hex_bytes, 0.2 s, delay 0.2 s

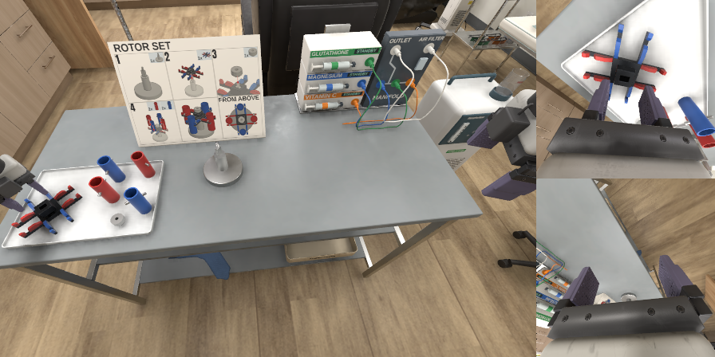R 355 296 232, -1 100 1, -24 1 -97, 94. L -591 503 293, 0 100 1, 57 -1 82, 47. Base. Camera 586, 0 82 57, 100 0 0

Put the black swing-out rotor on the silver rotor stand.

8008008008008008000007FE80580680080080080C800800800
